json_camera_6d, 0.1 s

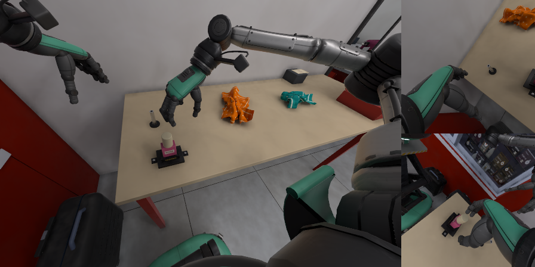R -50 -49 399, -7 68 73, -86 33 -40, 60, tips 15 9 124, 24 84 125, 6 84 125, -10 41 65, -22 40 58. L -310 -128 376, -7 69 72, -16 71 -69, 96, tips 15 12 123, 21 -106 124, 4 -106 125, -13 -107 122, -28 -104 102. Camera 459, 6 -69 -72
{"right": {"position": [-0.050, -0.049, 0.399], "rotation": [0.513, 0.651, -0.559, -0.855, 0.334, -0.396], "gripper": 0.060, "thumb": [0.015, 0.009, 0.124], "index": [0.024, 0.084, 0.125], "middle": [0.006, 0.084, 0.125], "ring": [-0.010, 0.041, 0.065], "little": [-0.022, 0.040, 0.058]}, "left": {"position": [-0.310, -0.128, 0.376], "rotation": [0.986, 0.159, -0.059, -0.155, 0.706, -0.691], "gripper": 0.096, "thumb": [0.015, 0.012, 0.123], "index": [0.021, -0.106, 0.124], "middle": [0.004, -0.106, 0.125], "ring": [-0.013, -0.107, 0.122], "little": [-0.028, -0.104, 0.102]}}

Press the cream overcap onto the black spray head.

{"right": {"position": [-0.038, -0.056, 0.394], "rotation": [0.515, 0.645, -0.565, -0.855, 0.337, -0.394], "gripper": 0.060, "thumb": [0.015, 0.009, 0.124], "index": [0.024, 0.084, 0.125], "middle": [0.006, 0.085, 0.126], "ring": [-0.010, 0.040, 0.065], "little": [-0.021, 0.040, 0.059]}, "left": {"position": [-0.310, -0.128, 0.376], "rotation": [0.986, 0.159, -0.059, -0.155, 0.707, -0.690], "gripper": 0.096, "thumb": [0.015, 0.012, 0.123], "index": [0.021, -0.106, 0.124], "middle": [0.004, -0.106, 0.125], "ring": [-0.013, -0.107, 0.122], "little": [-0.028, -0.104, 0.102]}}
